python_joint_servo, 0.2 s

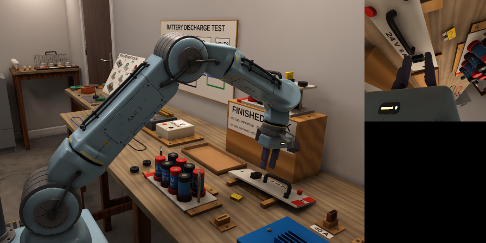R joints 11 40 6 78 -29 87 -121, 612 -76 88, -19 2 -98, -98 -2 19, 28. Torso joints 450. Camera -21 -648 467, 51 81 -29, 85 -53 0
arm.servo_j([0.195, 0.700, 0.104, 1.367, -0.513, 1.511, -2.115])
arm.gripper.move(0.028)
torso.move(0.450)

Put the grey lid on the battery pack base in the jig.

arm.servo_j([0.198, 0.761, 0.112, 1.262, -0.569, 1.584, -2.222])
